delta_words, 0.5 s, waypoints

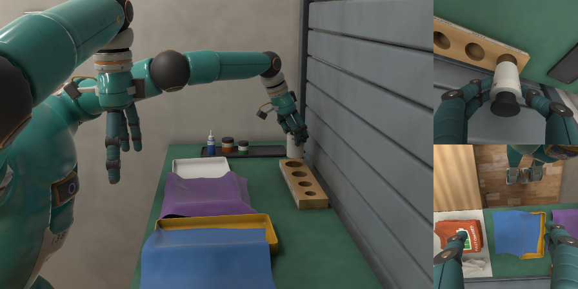R -165 234 663, 0 100 0, -1 0 100, 126, tips 0 -75 146, 12 74 147, -12 74 147. L 218 364 1165, 36 92 12, -33 0 94, 42, tips 0 31 145, 12 -28 146, -12 -27 146. Base. Camera 477, -1 31 95, 100 3 0

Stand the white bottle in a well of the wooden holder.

R right 0 L right 1 down 11 near 2 cw 3 close 15t500487497i500509498m500511497
